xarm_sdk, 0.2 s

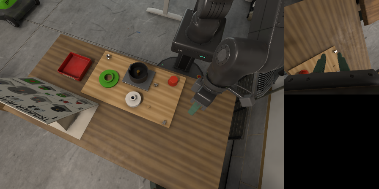R 560 48 202, 32 -3 -95, 89 -33 32, 32. Camera 736 -64 676, -31 -16 -94, -37 93 -3
arm.set_servo_cartesian([559.9, 47.9, 201.8, 161.6, -4.5, 71.1])
arm.set_gripper_position(246)

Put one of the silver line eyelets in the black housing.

arm.set_servo_cartesian([567.0, 38.9, 191.2, 162.5, -7.5, 61.5])
